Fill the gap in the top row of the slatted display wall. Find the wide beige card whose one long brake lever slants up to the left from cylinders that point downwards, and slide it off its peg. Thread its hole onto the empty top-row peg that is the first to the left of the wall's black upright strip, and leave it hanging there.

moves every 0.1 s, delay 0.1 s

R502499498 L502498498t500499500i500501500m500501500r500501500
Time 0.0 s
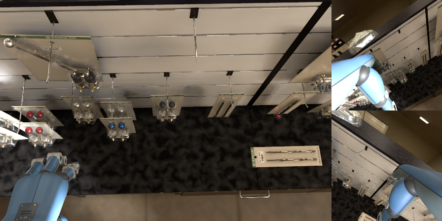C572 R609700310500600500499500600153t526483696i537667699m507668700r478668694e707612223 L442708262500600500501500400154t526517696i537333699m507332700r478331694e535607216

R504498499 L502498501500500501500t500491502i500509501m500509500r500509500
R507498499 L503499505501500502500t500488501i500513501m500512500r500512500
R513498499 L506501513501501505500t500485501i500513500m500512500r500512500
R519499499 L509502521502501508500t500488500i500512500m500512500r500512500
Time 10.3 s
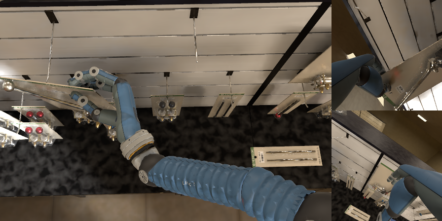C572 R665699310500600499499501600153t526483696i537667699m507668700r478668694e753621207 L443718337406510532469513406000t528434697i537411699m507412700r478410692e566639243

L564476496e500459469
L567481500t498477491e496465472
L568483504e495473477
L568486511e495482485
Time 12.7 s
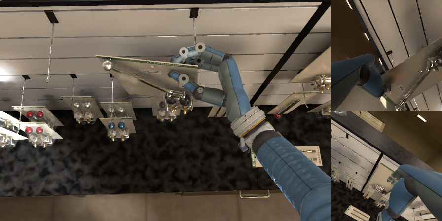C572 R665699310500600500499500600153t526483696i537667699m507668700r478668694e753621207 L511708349405509531470513405000t528434697i537411699m507412700r478411692e564617226

L500497498
hold
L503497498t495478491
L508499498
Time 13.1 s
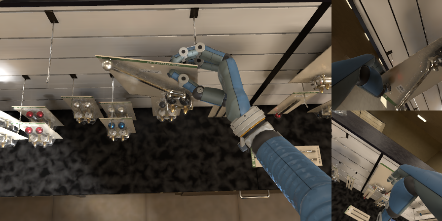C572 R665699310500600500499500600153t526483696i537667699m507668700r478668694e753621207 L511709349405509531470513405000t528434697i537411699m507412700r478411692e564617227

L519502499
L532506499e514515511
L544509500e506518515
L551511500e507520516
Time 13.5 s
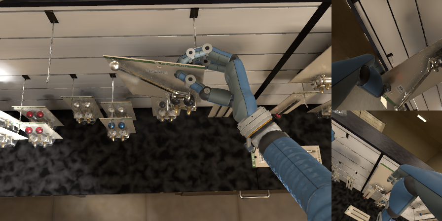C572 R665699310500600500499500600153t526483696i537667699m507668700r478668694e753621207 L517711349405509531470513405000t527434697i537411699m507412699r478411692e567618227

L551513500e504522518
L547513502e502525521
L540514505e502526522
L530515509e506528522
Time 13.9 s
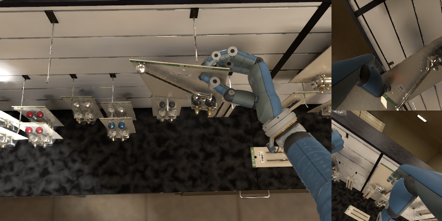C572 R666699310500600500499500600153t526483696i537667699m507668700r478668694e753621207 L535716350405509531470513405000t527434697i537411699m507412700r478410692e569623231

L520515513e509529520
L513513515
L508509515
L504505514t494478491m501511494r501502500
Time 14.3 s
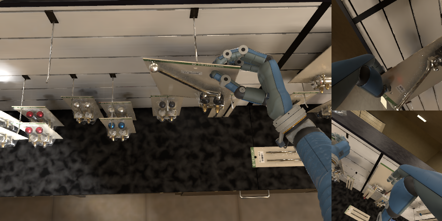C572 R665699310500600500499500600153t526483696i537667699m507668700r478668694e753621207 L542722354405509530471513405000t527434697i537411699m507412700r478410692e572630236

L501502512
L499500512
L498500511
L498500511
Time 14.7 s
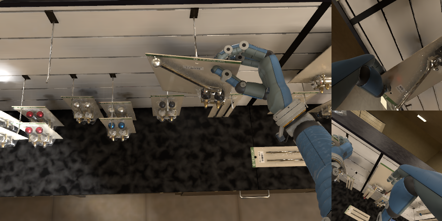C572 R665699310500600500499500600153t526483696i537667699m507668700r478668694e753621207 L543723359405509530471513405000t527434697i537411699m507412700r479411693e573634239

L498501509
L499499506
L499499503
hold
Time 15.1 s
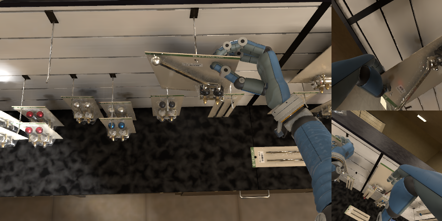C572 R665699310500600500499500600153t526483696i537667699m507668700r478668694e753621207 L543725363405509530471513405000t527434697i537411699m507412699r479411693e572637241

hold
hold
hold
Lt493478491r500502499
L498496499
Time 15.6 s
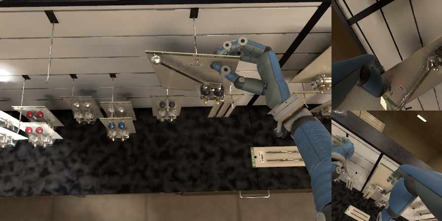C572 R665699310500600500499500600153t526483696i537667699m507668700r478668694e753621207 L543725363405509531470513405000t527434697i537411699m507412699r479411693e572637241

hold
L497496498
hold
hold
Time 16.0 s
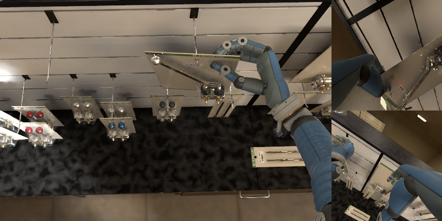C572 R665699310500600500499500600153t526483696i537667699m507668700r478668694e753621207 L543725363405509531470513405000t527434697i537411699m507412699r479411692e572637241

hold
hold
L499497501
L499498504
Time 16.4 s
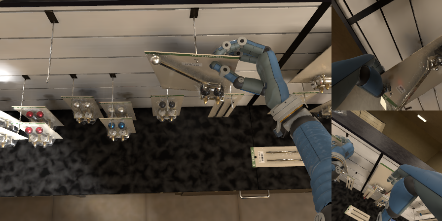C572 R665699310500600500499500600153t526483696i537667699m507668700r478668694e753621207 L543725363405509531470513405000t527434697i537411699m507412699r479411692e572637241

L499500511
L499501517
L499501523501500502500
L498502526501500503500
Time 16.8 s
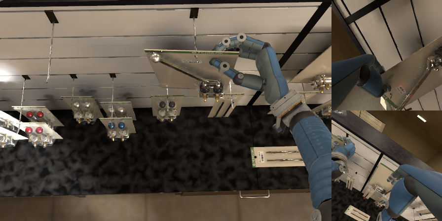C572 R665699310500600500499500600153t526483696i537667699m507668700r478668694e753621207 L543726367405509530471513405000t527434697i537411699m507412699r479411692e572640242

L498503525500498505500
L498504522500497506500
L499506519500496507500e499549521
L499507516500496508500e494553522
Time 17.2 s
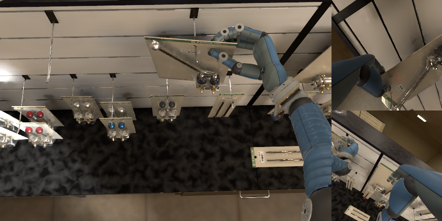C572 R665699310500600500499500600153t526483696i537667699m507668700r478668694e753621207 L543728376403505526475511404000t527434697i537411699m507412699r479412692e573649247

L498506512500497507500e493548519
L497503508500498506500
Lt493479491r500502499
hold
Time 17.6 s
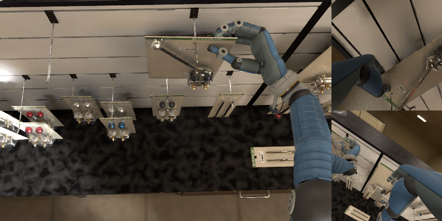C572 R665699310500600500499500600153t526483696i537667699m507668700r478668694e753621207 L542730380402498520480509402000t527434697i537411699m507412699r479412692e572661252

L499498499
hold
hold
hold
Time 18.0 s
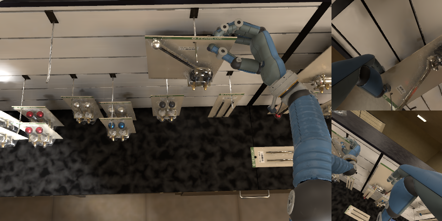C572 R665699310500600500499500600153t526483696i537667699m507668700r478668694e753621207 L542730381402498521479509403000t526435697i537412699m507412699r479412692e572662252

L500500499500500500500t496489496i500507497m501505497r500501500
L500500498t501500500i500501500m500500501r500499500
Lt500501500i500499500m500498500r500498500
Lt500502500i500497500m500497500r500497500
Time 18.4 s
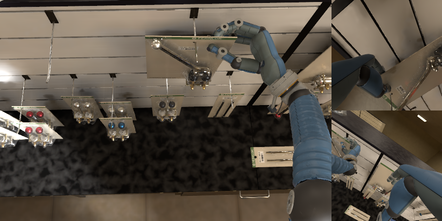C572 R665699310500600500499500600153t526483696i537667699m507668700r478668694e753621207 L543730381402498521479509403000t527437698i537411699m507412700r478411692e572663252

Lt499503499i500496499m500496499r500496500
L500499498t499509500i500492500m500492500r500492500
L504499498t500516500i500488501m500488500r500488501
L511499498t500512500i500492501r500491501
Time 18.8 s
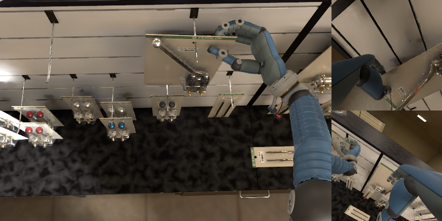C572 R666699310500600500499500600153t526483696i537667699m507668700r478668694e753621207 L543730381402498521479509403013t526443697i537404699m507404699r478404692e572663252

L524498498t500507500
L536498497e514525504
L544497494500501500500i500499500e511522503
L544497488500503500500e506515503
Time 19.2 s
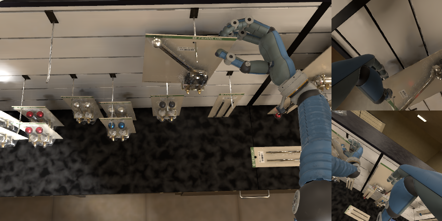C572 R665699310500600500499500600153t526483696i537667699m507668700r478668694e753621207 L552730381402498521479508403030t526453697i537398699m507397699r478397693e576665252

L537498476500507500500e496496500
L529497463500510500500r500499501e493477495
L521497451500513500500e491463490
L516496445500514500500e493459486
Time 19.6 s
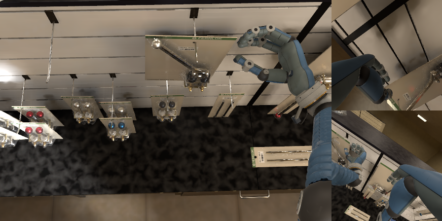C572 R666699310500600500499500600153t526483696i537667699m507668700r478668694e753621207 L565730373405498530470508405031t526454697i537397699m507397699r478396694e575661251

L511497451500511500500
L507498462500507500500
L503499479500502501500
L500500490
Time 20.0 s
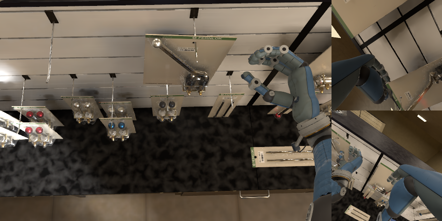C572 R665699309500600500499500600153t526483696i537667699m507668700r478668694e753621207 L570729358411498545455509411031t526454697i537397699m507397699r478396694e572645245

hold
hold
hold
L498497497
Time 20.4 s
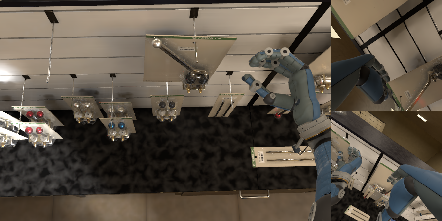C572 R666699310500600499499501600153t526483696i537667699m507668700r478668694e753621208 L570730358410497544456508411031t526454697i537397699m507397699r478396694e573645245

hold
hold
hold
hold
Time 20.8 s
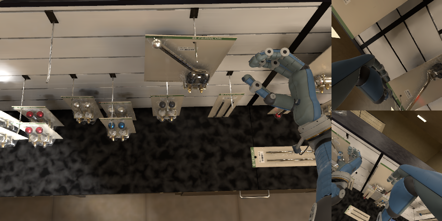C572 R665699310500600500499500600153t526483696i537667699m507668700r478668694e753621207 L570729357410497544456508410031t526454697i537397699m507397699r478396694e573644245

hold
hold
hold
hold
hold
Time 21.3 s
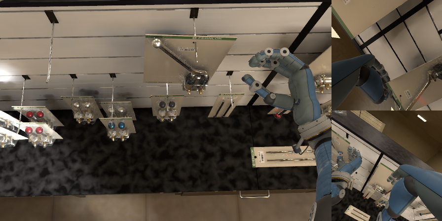C572 R665699310500600500499500600153t526483696i537667699m507668700r478668694e753621207 L570729357410497543456508410031t526454697i537397699m507397699r478396694e573644245

hold
hold
hold
hold
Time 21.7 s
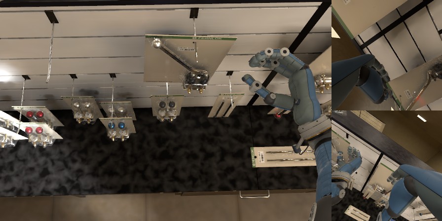C572 R665699310500600500499500600153t526483696i537667699m507668700r478668694e753621207 L570729357410497544456508410031t526454697i537397699m507397699r478396694e573644245

hold
hold
hold
hold
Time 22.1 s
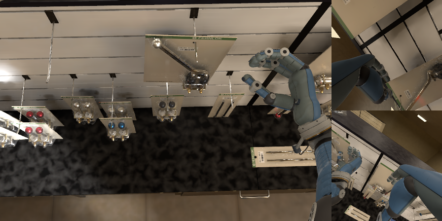C572 R665699310500600500499500600153t526483696i537667699m507668700r478668694e753621207 L570729357410497544456508410031t526454697i537397699m507397699r478396694e573644245

done
